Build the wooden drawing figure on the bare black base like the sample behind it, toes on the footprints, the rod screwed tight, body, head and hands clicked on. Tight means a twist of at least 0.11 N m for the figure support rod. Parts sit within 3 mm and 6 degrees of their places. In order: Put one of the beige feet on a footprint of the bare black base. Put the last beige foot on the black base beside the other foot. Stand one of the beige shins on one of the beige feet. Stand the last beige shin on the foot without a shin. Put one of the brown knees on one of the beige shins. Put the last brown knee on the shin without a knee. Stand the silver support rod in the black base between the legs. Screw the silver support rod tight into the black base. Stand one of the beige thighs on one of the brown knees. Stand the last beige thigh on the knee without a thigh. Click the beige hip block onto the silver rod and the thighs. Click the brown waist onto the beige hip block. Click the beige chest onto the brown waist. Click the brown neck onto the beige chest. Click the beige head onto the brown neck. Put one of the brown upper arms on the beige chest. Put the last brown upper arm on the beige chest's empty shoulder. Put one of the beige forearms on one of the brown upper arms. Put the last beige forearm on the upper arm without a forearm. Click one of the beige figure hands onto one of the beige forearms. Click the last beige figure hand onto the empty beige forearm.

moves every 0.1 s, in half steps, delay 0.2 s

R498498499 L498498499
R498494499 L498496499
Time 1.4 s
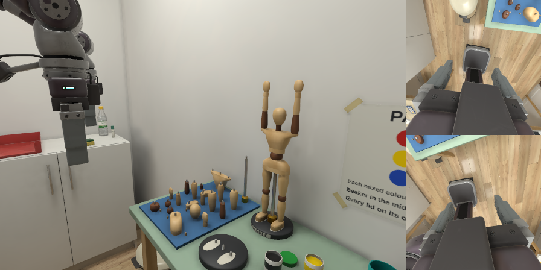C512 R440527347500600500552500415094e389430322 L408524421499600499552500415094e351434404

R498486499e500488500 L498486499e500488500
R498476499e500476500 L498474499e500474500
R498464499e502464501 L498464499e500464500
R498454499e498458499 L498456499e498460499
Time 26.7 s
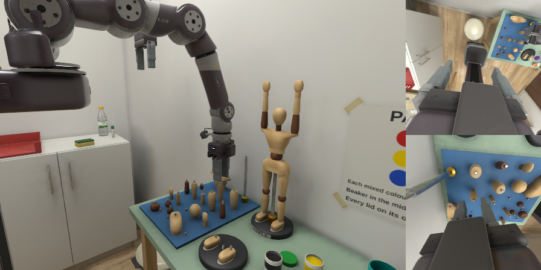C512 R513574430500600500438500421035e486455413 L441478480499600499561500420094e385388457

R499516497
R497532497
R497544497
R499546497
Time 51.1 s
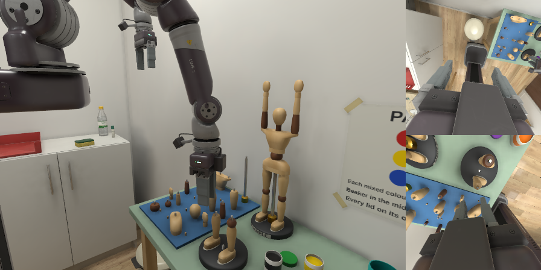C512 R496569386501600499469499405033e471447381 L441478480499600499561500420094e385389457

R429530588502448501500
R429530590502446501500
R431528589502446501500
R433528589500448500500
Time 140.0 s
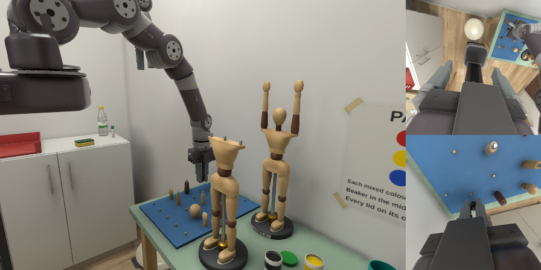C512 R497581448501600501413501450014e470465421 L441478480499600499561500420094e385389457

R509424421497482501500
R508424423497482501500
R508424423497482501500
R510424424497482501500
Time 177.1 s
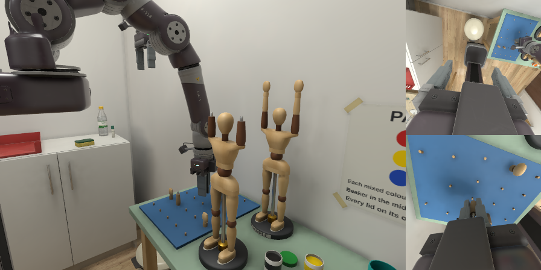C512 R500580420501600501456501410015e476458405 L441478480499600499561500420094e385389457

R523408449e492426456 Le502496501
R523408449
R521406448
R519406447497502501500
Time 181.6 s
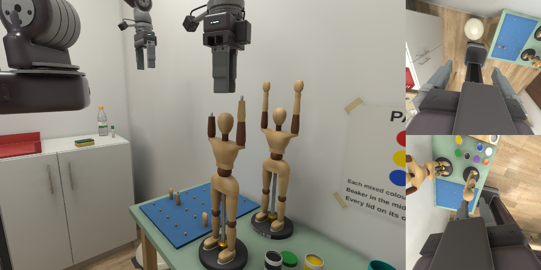C512 R504501368501600500453501412028e450401370 L441478480499600499561500421094e385388457

R440566568e509504530
R448576563e523518529
R456584560
R460588559
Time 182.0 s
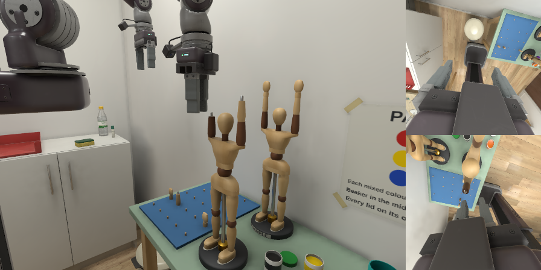C512 R491517384500600499453499412028e450403376 L441478480499600499561500420094e385388457

R465590559
R468590558503500499500
R469590559
R471590560
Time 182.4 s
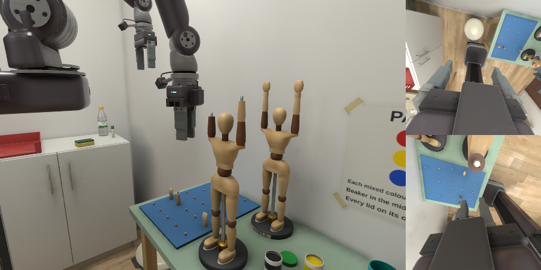C512 R485534394500600499453499412028e459413385 L441478480499600499561500420094e385388457

R476590564
R480590565
R482590566e510586560
R482590566
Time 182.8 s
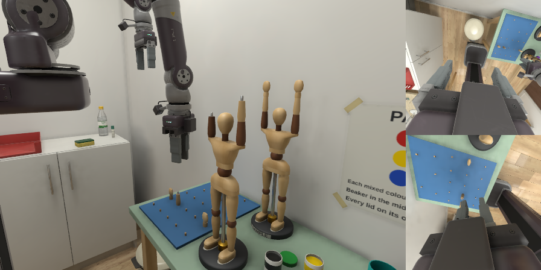C512 R480553407500600499453499412028e465429398 L441478480499600499561500420094e385388457

R483588567
R484584560
R487572542
R493554521
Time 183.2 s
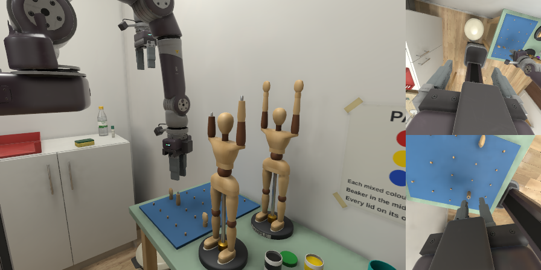C512 R477572421500600499453499412028e465447411 L441478480499600499561500420094e385389457

R497530507
R497512501
hold
hold
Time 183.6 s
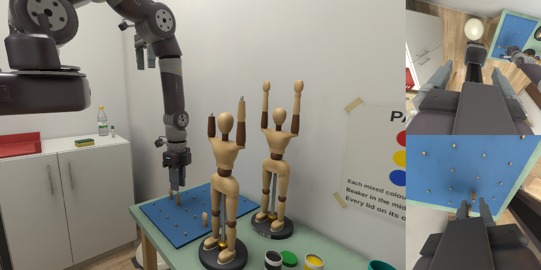C512 R477580424500600500453500412028e465455414 L441478480499600499561500420094e385389457

hold
R498516499
R498536499
R498550499
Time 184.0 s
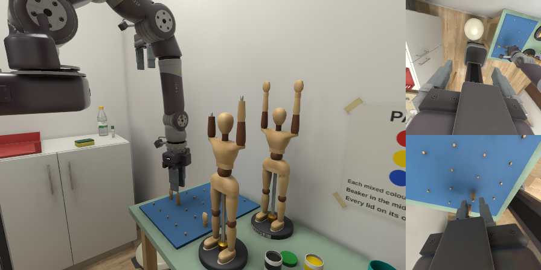C512 R476581424500600500453500412028e465456414 L441478480499600499561500420094e385389457

R499554497
R499546497
R498532499
R498514499
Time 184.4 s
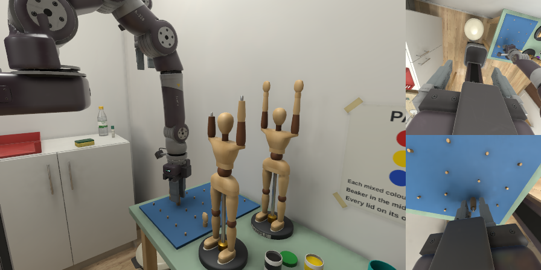C512 R476592424500600500453500412028e466467414 L441478480499600499561500420094e385389457

R498502499
hold
R500498500501500498472
hold
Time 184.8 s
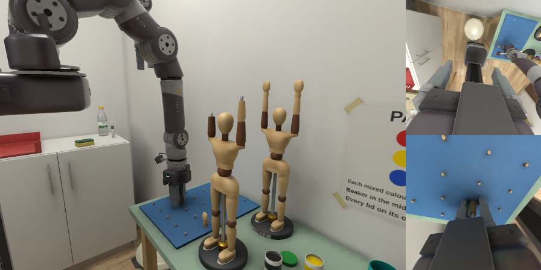C512 R476594424500600500453500412028e466469414 L441478480499600499561500420094e385389457

hold
hold
R498496499
R498474499
R500448496
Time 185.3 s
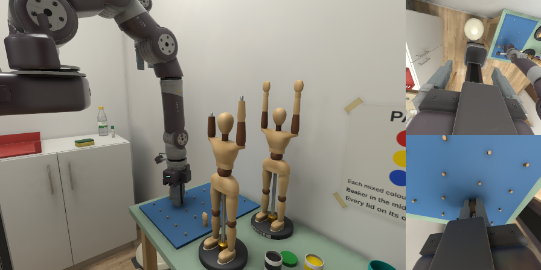C512 R476594424501600500453501412015e466468414 L441478480499600499561500420094e385389457

R508426480
R519412465
R523406455499498502500
R523406453
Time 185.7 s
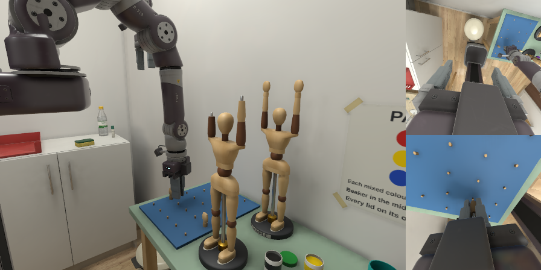C512 R479580420501600501453502412015e467454411 L441478480499600499561500420094e385389457

R523406455
R523406455
R523406455
R523408455497498501500
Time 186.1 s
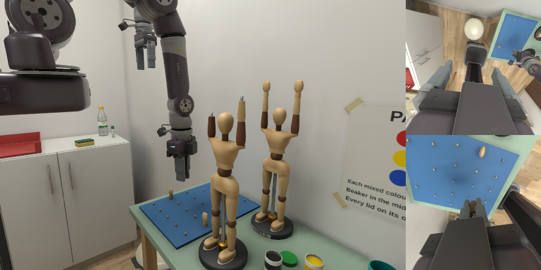C512 R483562412501600501454502411015e467436400 L441478480499600499561500420094e385389457

R523406453
R523406453
R523406455
R523406455
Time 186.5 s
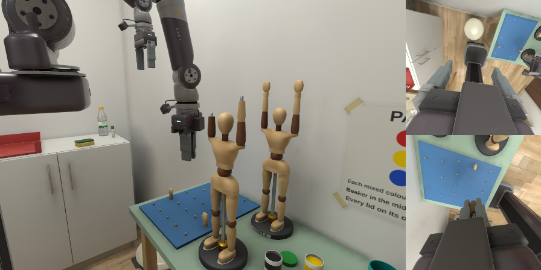C512 R489543403501600501455501411015e463419390 L441478480499600499561500420094e385389457

R523406453497498501500
R523406453
R524408452
R526414448
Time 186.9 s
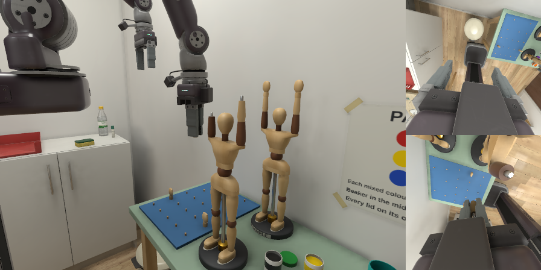C512 R494523393501600501456501410015e455407381 L441478480499600499561500420094e385389457

R529426440
R531446439499498502500
R522482457
R508512480
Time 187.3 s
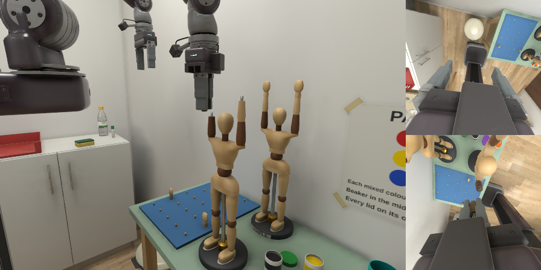C512 R500507382500600501456501410015e451401375 L441478480499600499561500420094e385389457

R502516494
R498506499
R496500500
hold
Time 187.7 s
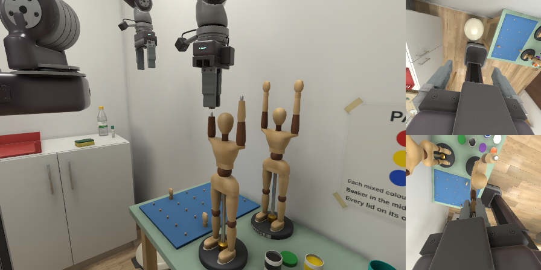C512 R503508378500600500457500410015e453402374 L441478480499600499561500420094e385389457

hold
hold
hold
hold
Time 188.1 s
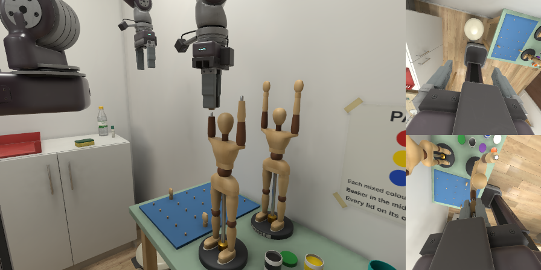C512 R502508378500600500457500410015e453402374 L441478480499600499561500420094e385389457

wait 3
R498502499496500498500
R498504499496500500500
R497510501496500500500
R497512501
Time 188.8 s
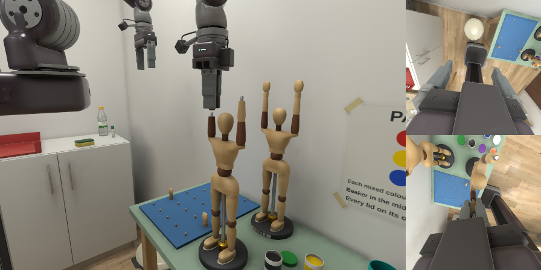C512 R503509378500600499457499410015e454403374 L441478480499600499561500420094e385389457

R496508500
R496502498
hold
hold
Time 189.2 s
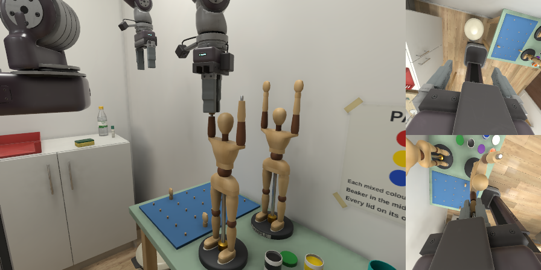C512 R502511378500600497456498410015e455403375 L441478480499600499561500420094e385389457

R498504499
R498510499500500500510
R497508501
hold
hold
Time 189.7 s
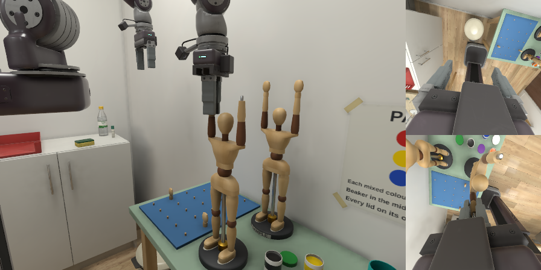C512 R503513378499600497456497410025e456404375 L441478480499600499561500420094e385389457

R496492498
R496468498
R495444502
R478438512500504500500
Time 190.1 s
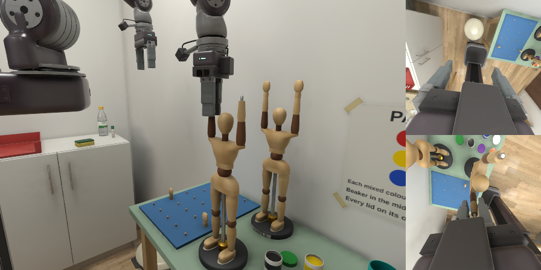C512 R502512378499600497456497410025e454403375 L441478480499600499561500420094e385389457

R458454524500508500500
R446506536502512501500
R443558544502514501500
R443586548502514501500
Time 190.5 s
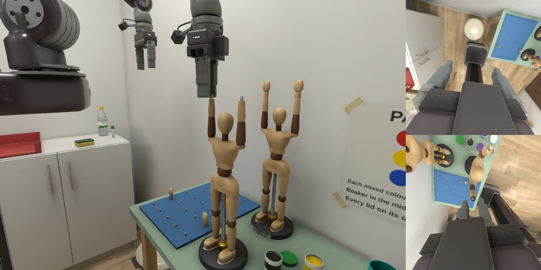C512 R495503383500600498452498412025e446398376 L441478480499600499561500420094e385389457

R447590550503514499500
R449590550503516499500
R450588553503516499500
R453590556503514499500
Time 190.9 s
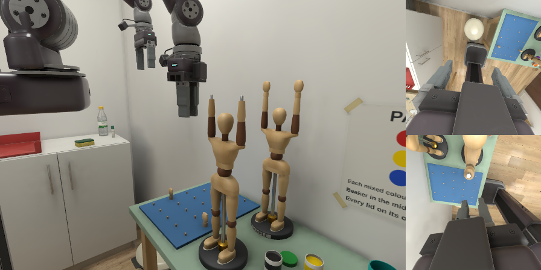C512 R485522393500600498442499418025e450405382 L441478480499600499561500420094e385389457

R457590558503514499500
R460590559502516501500
R466590562503516499500
R471590566503514499500
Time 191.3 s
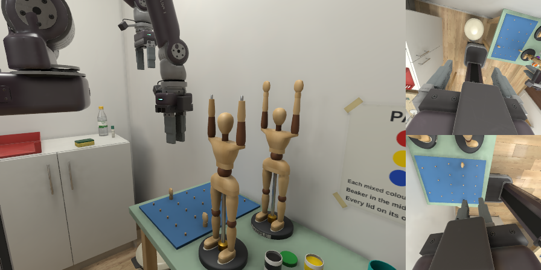C512 R476541405500600498434498425025e457418394 L441478480499600499561500420094e385389457

R476590568503514499500
R480588570503514499500
R484588571504514500500
R486588572504514500500
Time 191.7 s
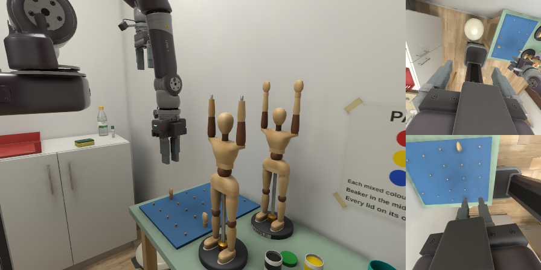C512 R471560419500600498426499433025e459435409 L441478480499600499561500420094e385389457

R490584567503514499500
R492570546503510499500
R494552526
R496530509503502499500
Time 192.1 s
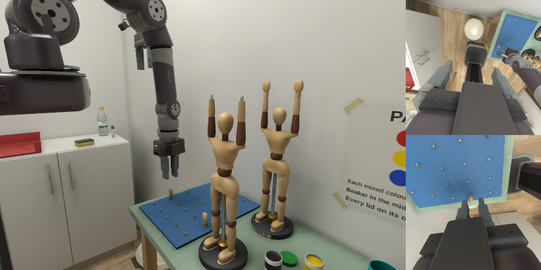C512 R469576432500600499420499439025e459453420 L441478480499600499561500420094e385389457

R499512502
hold
hold
hold
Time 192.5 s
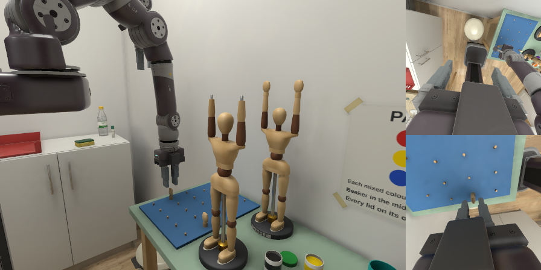C512 R469582434500600500419500441025e458457421 L441478480499600499561500420094e385389457

hold
hold
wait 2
R500520500
R500542500
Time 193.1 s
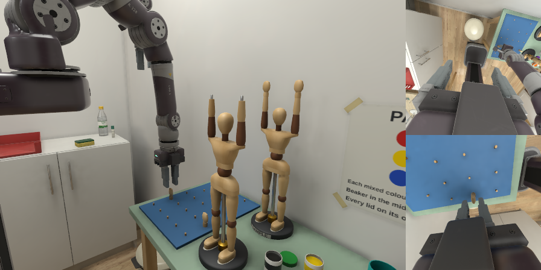C512 R469582434500600500419500441025e459457421 L441478480499600499561500420094e385389457

R499546497
R499536497
R498520499
R498506499501498498500
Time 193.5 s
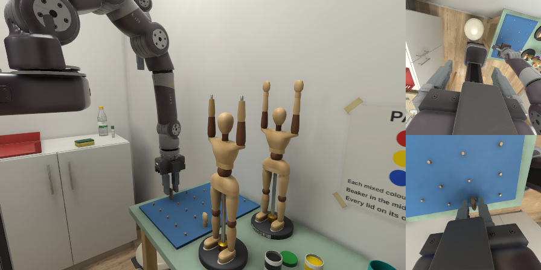C512 R469590434500600500419500441025e459465422 L441478480499600499561500420094e385389457

hold
R498498499500500500475
hold
hold
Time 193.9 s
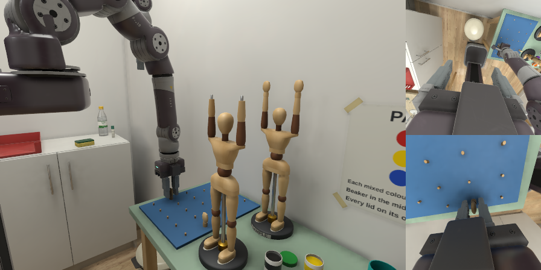C512 R469591434500600500420500440011e459466422 L441478480499600499561500420094e385389457

R499498497
R499494497
R498472499e492476493
R502446496
R515426480
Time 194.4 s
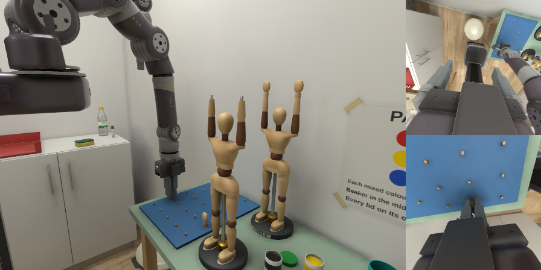C512 R469591434500600500420500440011e459464421 L441478480499600499561500420094e385388457

R531416461
R539410453
R539410451
R537410452
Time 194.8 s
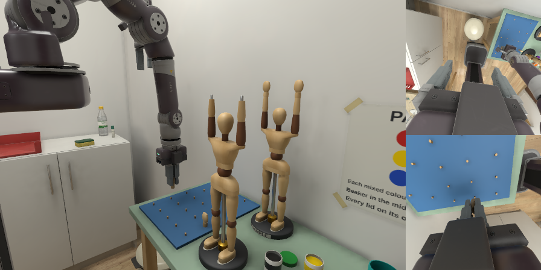C512 R474574429501600501420501440011e461448414 L441478480499600499561500420094e385387457

R536408454
R536410454
R537410452
R536410450
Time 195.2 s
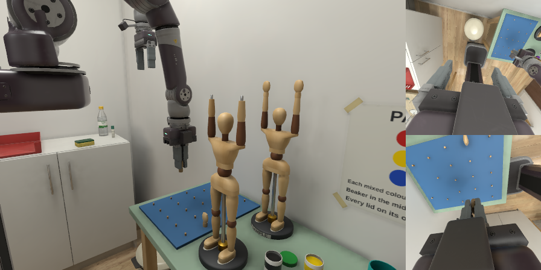C512 R483553418501600501420501440011e463431403 L441478480499600499561500420094e385387457

R534408449498502499500
R531410450
R531410450
R532408448
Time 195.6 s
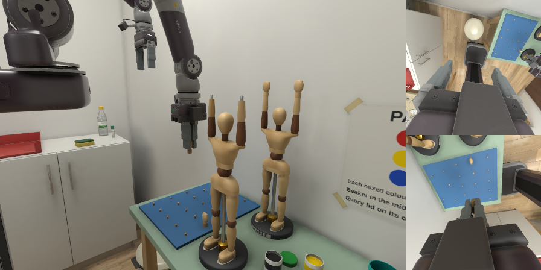C512 R489537409501600501419501441011e459416392 L441478480499600499561500420094e385387457

R530408448
R529408449
R532410448
R531410446
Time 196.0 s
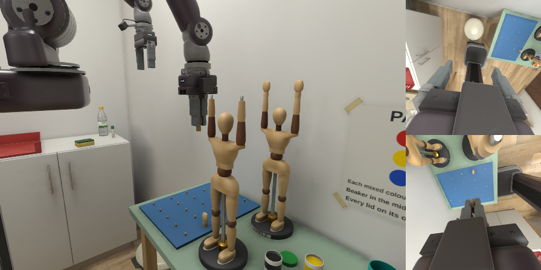C512 R496518399501600501419501441011e453405383 L441478480499600499561500420094e385388457

R532414442
R534424434
R538438423499502502500
R538458412
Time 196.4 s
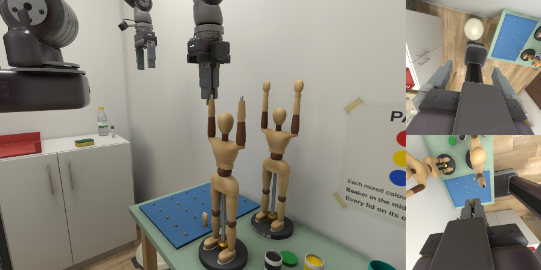C512 R503499387501600501419501441011e449399376 L441478480499600499561500420094e385388457

R539476406
R537486405e532500465 Le500502500
R532494412
R520508441
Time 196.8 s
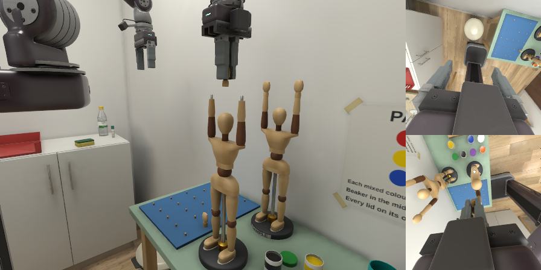C512 R513491367500600502419501442011e454399369 L441478480499600499561500420094e385388457

R508520475
R498518495
R496508500
hold
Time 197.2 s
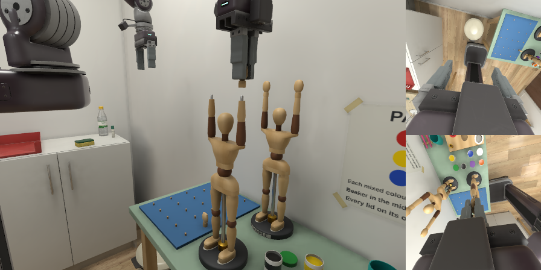C512 R516494359500600501419500442011e458401366 L441478480499600499561500420094e385388457

R498500499
hold
hold
hold
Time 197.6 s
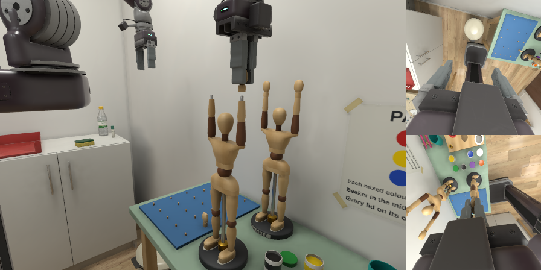C512 R516495359500600501419500442011e458401366 L441478480499600499561500420094e385388457

hold
hold
hold
R495496502
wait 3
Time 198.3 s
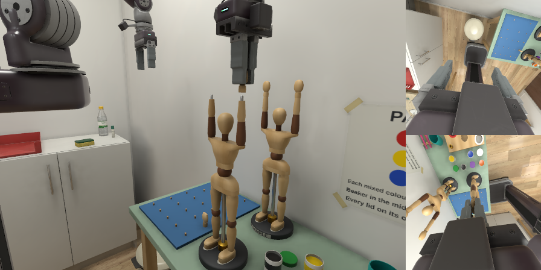C512 R516495359500600501419500442011e458401366 L441478480499600499561500420094e385388457

R496500500499500497500
R497504501
R497508501
R498512499501500498500
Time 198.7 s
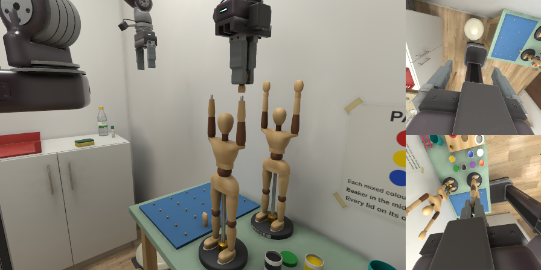C512 R516496359501600500419501442011e458401366 L441478480499600499561500420094e385388457

R496508498
hold
hold
hold
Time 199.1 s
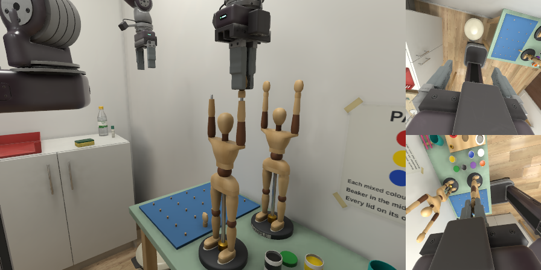C512 R516498359502600500419502442011e458401366 L441478480499600499561500420094e385388457

R497504501
R497510501
R497512501
R497512501
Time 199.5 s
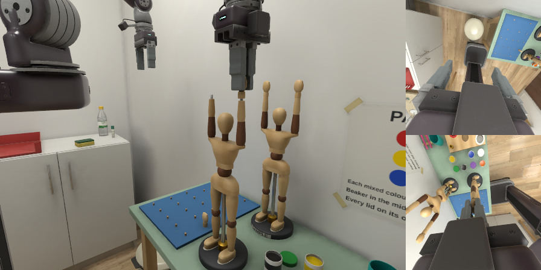C512 R516499359502600500419502442011e459402366 L441478480499600499561500420094e385388457

R496510500
hold
R496498500
R497490501
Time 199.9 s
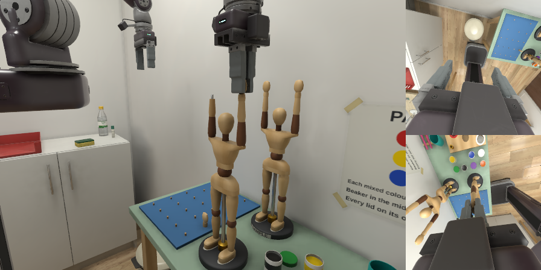C512 R516499359502600500419502442011e459402366 L441478480499600499561500420094e385388457

R498490499
R498492499
hold
R496496500
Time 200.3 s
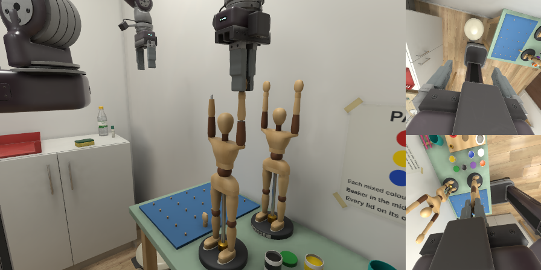C512 R516498359502600500419502442011e459401366 L441478480499600499561500420094e385388457

hold
hold
R497500501
R497504501500500500511
R497504501
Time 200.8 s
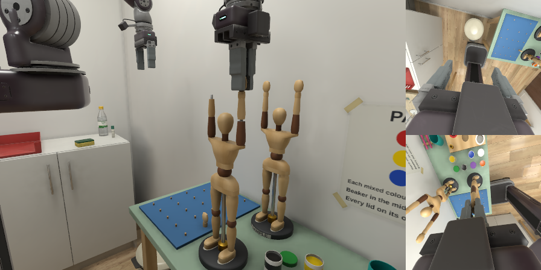C512 R516498359502600500419502442011e459401366 L441478480499600499561500420094e385388457

R496502498500500500504
R496484498
R497458501
R498442504
